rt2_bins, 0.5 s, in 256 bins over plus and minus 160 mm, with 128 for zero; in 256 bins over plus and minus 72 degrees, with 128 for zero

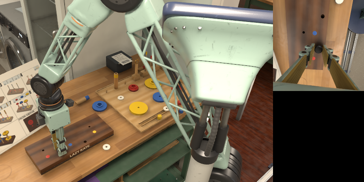R 565 306 73, 0 0 -100, -100 6 0, 28. Base. Camera -236 603 1012, 59 -52 -62, -64 -77 4

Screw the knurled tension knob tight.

0 128 128 128 128 128 54 221 128 128 128
